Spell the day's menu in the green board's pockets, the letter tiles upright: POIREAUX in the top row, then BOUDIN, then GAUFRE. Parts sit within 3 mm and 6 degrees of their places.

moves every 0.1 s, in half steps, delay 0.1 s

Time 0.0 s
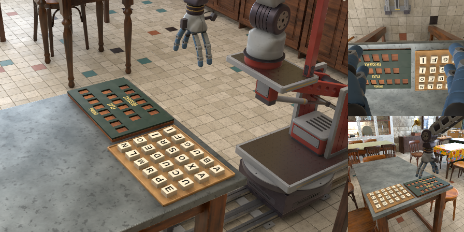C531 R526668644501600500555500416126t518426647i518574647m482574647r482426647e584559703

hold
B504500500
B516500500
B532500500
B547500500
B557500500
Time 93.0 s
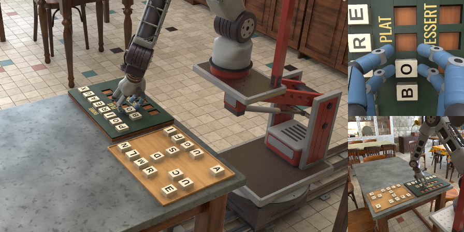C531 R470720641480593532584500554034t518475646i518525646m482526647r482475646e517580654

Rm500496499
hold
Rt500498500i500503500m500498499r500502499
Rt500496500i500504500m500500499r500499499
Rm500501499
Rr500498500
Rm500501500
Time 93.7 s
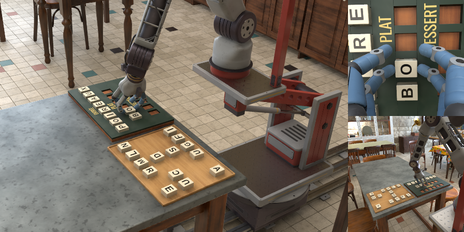C531 R470720641480593532584500554041t518472646i518528646m482526646r482473646e518580654

Rm500502500
R500496500m500502501r500498501
R500482500
R504468493
R518462466500498500500
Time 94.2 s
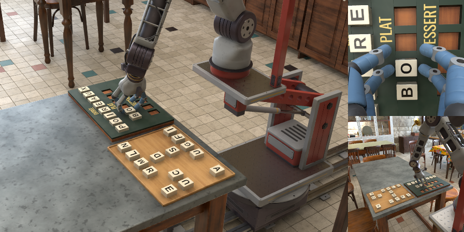C531 R470719641480593532584500554042t518471646i518529646m482529646r482472647e518579655

R531466437
R542478414500498500500
R548492405
R551500400498498499500
R551500400
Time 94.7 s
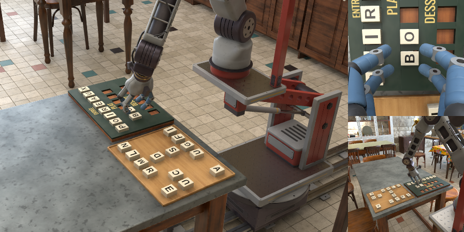C531 R478712625479593532583500555042t518471646i518529646m482529647r482471647e526578650

R549500399498498499500
R549500399498498499500
R548500401498498499500
R550500402498498499500
R550502402498498499500
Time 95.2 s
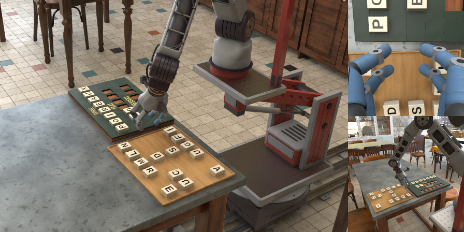C531 R491712600479593530582500557042t518471646i518529646m482529647r482471647e534583637

R551500400498498499500
R548500401498498499500
R548500401498498499500
R548500401
R551500400498498499500
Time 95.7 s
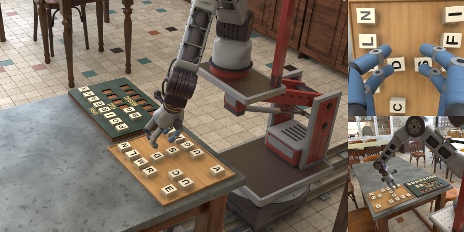C531 R503712575479593529581500558042t518471646i518529646m482529647r482471647e541592625

R551500400
R550502402498498499500
R546508408498498499500
R539516419498498499500
R528524442498498499500
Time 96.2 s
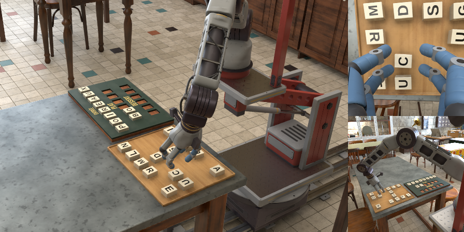C531 R516712550479594528581500559042t518471646i518529646m482529647r482471647e547607612

R515528467
R507520488
hold
hold
hold
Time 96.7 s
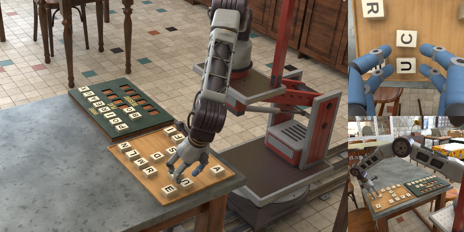C531 R520717542479594528580500560042t518471646i518529646m482529647r482471647e549616607

R498508499
R498516499
R500524500
R500524500
R500518500
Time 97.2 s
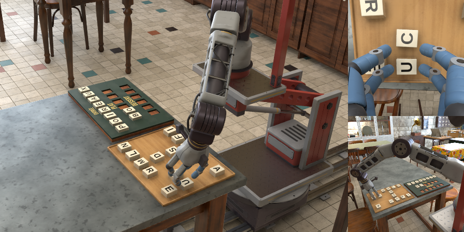C531 R520720542479594528580500560042t518471646i518529646m482529647r482471647e549617607

hold
hold
Rt500501500i500499500m500498500r500502500
Rm500499500
Rt500504499i500494499m500494499r500507498
Rt500501500i500499500m500499500r500502500
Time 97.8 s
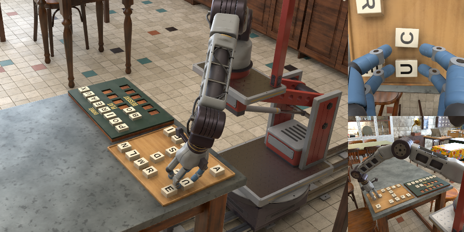C531 R520722542479594528580500560040t518472646i518528646m482528647r482473647e549618606

Rm500499500r500501500
Rt500503500i500495499m500493499r500507499
Rt500508498i500488497m500487496r500514496
Rt500511497i500484496m500483495r500517495
Rt500498501i500504501m500500501r500499500
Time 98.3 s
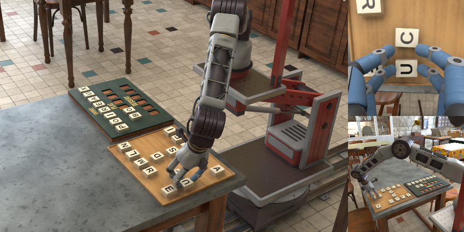C531 R520722542479594528580500560025t518478645i518519644m482525646r482476646e549618606

Ri500509503m500500501
R500496500t500494502
R500480500
R497460505
R485450528498502499500m500498499
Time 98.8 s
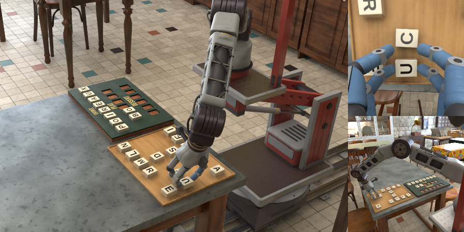C531 R520720542479594528580500560034t518475646i518525647m482526647r482474647e549617606

R472454555
R459468580499502497500r500501500
R452486595
R448496602501502498500r500502500
R448500602501502498500
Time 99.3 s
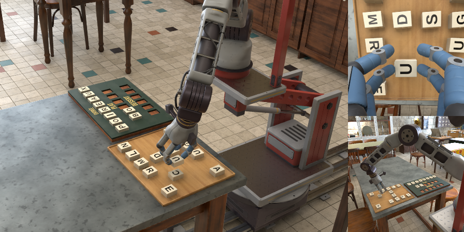C531 R511712559481594527581499559034t518475646i518525647m482526647r482473647e545601616

R447500601m500498500
R448500602501502498500r500503500
R449500600
R448500599501502498500m500498499
R448500599r500503499
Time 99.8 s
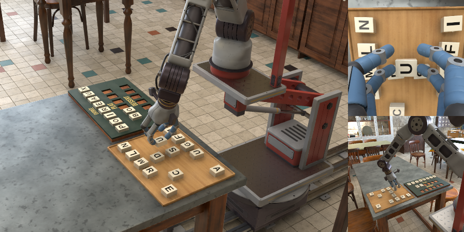C531 R498712584483595527582498558034t518475646i518525647m482526647r482474647e538589629

R448500602499502497500m500497499
R448500602
R448500602501502498500
R449500600
R449500600501502498500
